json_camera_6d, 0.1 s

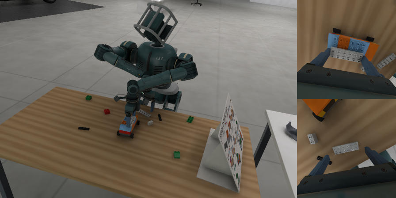R -24 47 1445, -8 86 51, -77 -37 51, 110. L -97 118 1257, -8 86 50, 23 -48 85, 95. Base. Camera 828, 7 -86 -50
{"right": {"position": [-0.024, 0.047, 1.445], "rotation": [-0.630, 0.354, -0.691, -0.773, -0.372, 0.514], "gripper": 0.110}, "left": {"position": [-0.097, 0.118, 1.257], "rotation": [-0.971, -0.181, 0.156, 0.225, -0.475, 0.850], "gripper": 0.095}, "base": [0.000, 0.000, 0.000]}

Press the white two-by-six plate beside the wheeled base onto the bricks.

{"right": {"position": [-0.024, 0.048, 1.445], "rotation": [-0.630, 0.355, -0.691, -0.773, -0.373, 0.514], "gripper": 0.110}, "left": {"position": [-0.096, 0.128, 1.264], "rotation": [-0.969, -0.179, 0.167, 0.235, -0.481, 0.845], "gripper": 0.085}, "base": [0.000, 0.000, 0.000]}
